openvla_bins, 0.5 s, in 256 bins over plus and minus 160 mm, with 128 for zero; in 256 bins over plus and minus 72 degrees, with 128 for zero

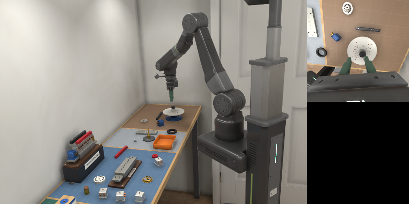R 116 -24 1812, 7 95 30, 11 -31 94, 40. Camera 688, -7 -95 -31

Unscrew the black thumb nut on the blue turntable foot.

137 138 146 130 159 138 92
